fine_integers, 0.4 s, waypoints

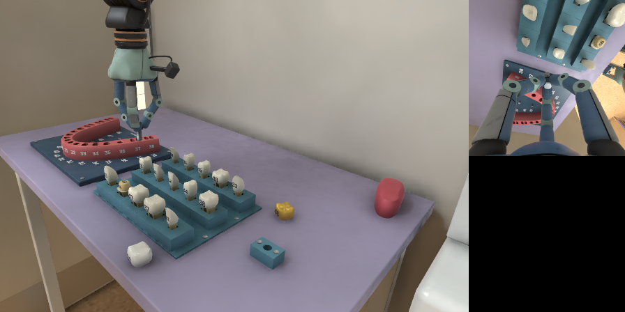R 437 74 121, 0 -1 -100, -98 20 0, 9, tips 0 -11 146, 12 7 146, -11 6 146. Base. Camera 94 -510 335, 68 62 -40, 68 -73 4
43691,7446,12080,19898,-24247,47,885,0,-1123,14614,1167,691,14629,-1073,639,14627,0,0,0

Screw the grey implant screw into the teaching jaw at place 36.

44068,15357,10860,22765,-21658,-66,0,0,444,13715,-863,-470,13305,820,-461,13333,-9,-6,1
